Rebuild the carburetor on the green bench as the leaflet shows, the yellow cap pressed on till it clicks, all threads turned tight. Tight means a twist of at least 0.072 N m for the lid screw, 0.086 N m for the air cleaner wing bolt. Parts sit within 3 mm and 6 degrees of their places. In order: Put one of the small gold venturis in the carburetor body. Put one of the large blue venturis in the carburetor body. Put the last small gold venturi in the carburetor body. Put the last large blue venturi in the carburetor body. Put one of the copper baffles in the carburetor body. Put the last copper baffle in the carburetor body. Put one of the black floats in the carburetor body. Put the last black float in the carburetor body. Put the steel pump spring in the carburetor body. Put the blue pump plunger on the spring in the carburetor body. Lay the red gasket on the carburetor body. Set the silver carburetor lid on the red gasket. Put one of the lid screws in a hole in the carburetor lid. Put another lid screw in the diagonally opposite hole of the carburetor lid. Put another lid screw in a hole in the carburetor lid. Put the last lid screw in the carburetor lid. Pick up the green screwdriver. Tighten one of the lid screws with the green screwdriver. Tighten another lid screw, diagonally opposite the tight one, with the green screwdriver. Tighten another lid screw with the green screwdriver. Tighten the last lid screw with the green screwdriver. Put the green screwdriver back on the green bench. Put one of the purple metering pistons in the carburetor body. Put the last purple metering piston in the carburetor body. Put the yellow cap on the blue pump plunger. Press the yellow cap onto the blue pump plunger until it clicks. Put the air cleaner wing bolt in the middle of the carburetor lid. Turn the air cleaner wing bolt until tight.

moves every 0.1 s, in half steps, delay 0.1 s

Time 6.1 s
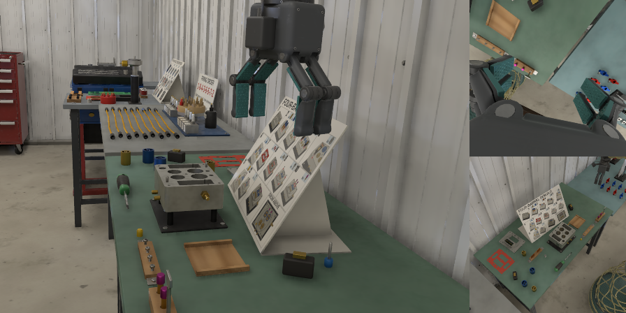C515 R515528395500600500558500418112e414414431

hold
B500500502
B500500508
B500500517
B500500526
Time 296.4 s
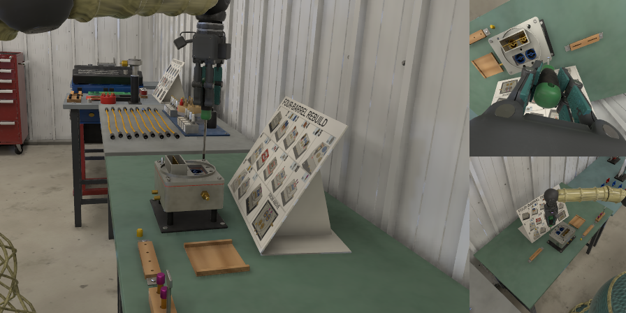C515 R486538525500600500535500594031e426490422

R496504500500592500500e493478500
R496504500500602500500e493478500
R498504501500604500500e492476503
R497504502500602500500e492476503
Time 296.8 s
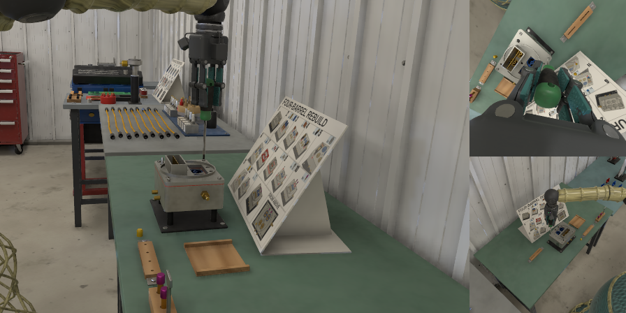C515 R485538525500600500586500551031e425484422

R497504502500602500500
R497504502500604500500e490468506
R497504502498608501500e491472508
R498504504498608501500
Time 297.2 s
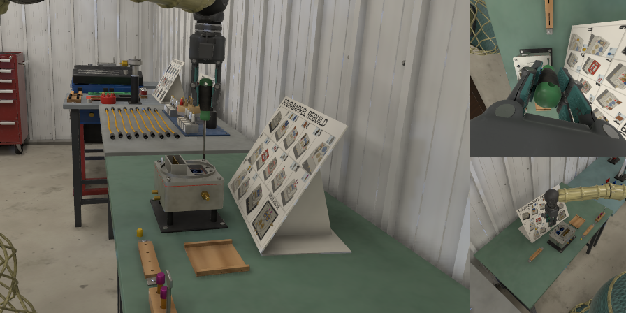C515 R484538525500600501597500477031e422478423

R498504504498608501500e488462515
R497504507497608499500e489466516
R499504506498606501500
R500504504500606500500e487464517
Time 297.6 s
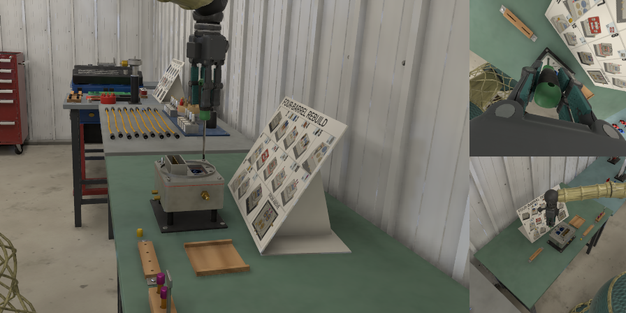C515 R484538526501600500550500413031e419469427

R500504504500606500500
R500504504500606500500e485462521
R502504503500608500500e486464523
R502504503500608500500e485462526
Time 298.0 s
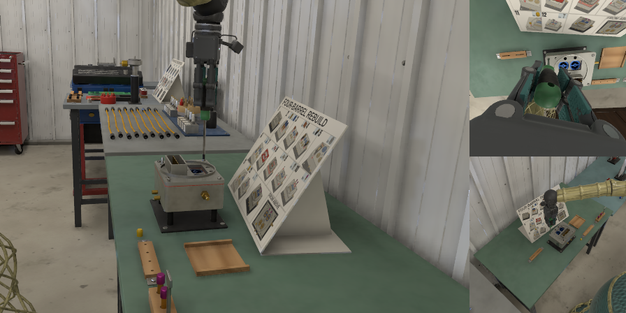C515 R484538527501600500473500404031e416461431

R504504502500610500500
R504504502500614500500e481456533
R504504502500616500500e479458534
R503504501500594500500
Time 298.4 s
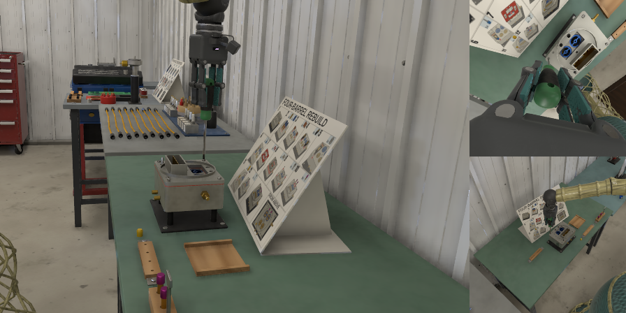C515 R485538527500600500411500454031e412451438

R502504499500550500500
Re499496506
R500502500498506501500
R502502499
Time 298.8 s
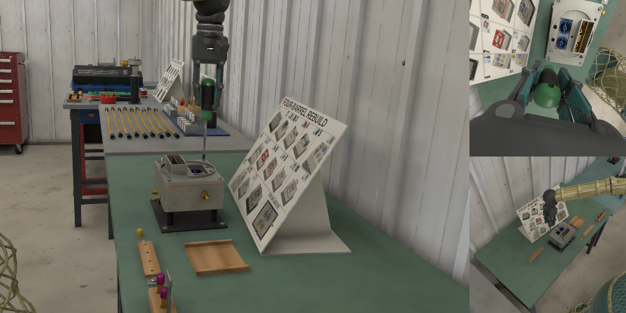C515 R485538527500600501401500483031e410449440

hold
R500502500499502498500
R500498500500496500500
R500486496500486500500
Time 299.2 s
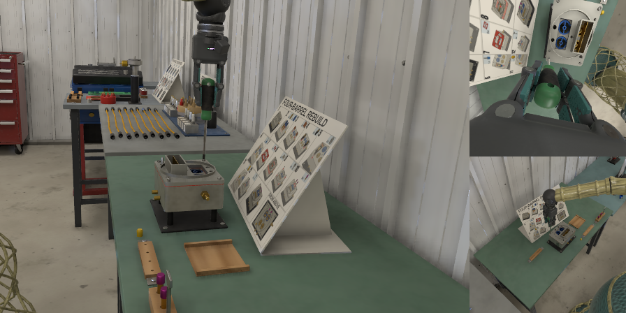C515 R485538527500600500401500484031e410449440

R497468492500476500500e495500484
R492460486500458500500e496504472
R490468476500432500500e501516457
R491480470500410500500e505528447
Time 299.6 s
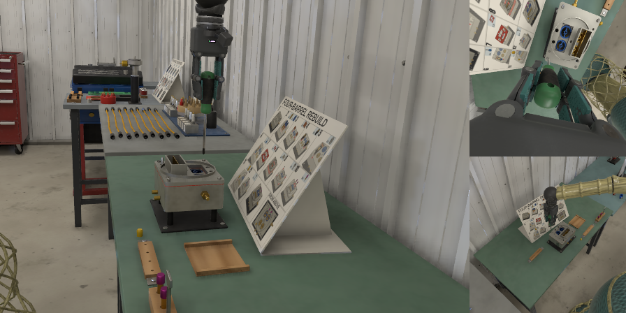C515 R484532525500600500409500459031e409450433

R491488470501400502500e509538447
R489490471501398502500e509538450
R489492471500396500500e508538453
R490492473500396500500e507538455
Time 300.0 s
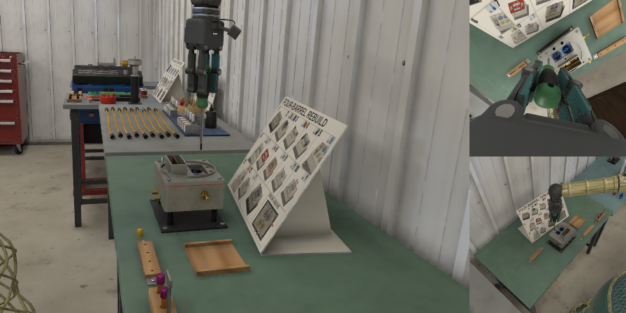C515 R482529518500600501461501408031e411458422

R490494473498396501500e508538460
R489494471498396501500e506538461
R490494473501396502500e503538460
R489496471501396502500e503536463
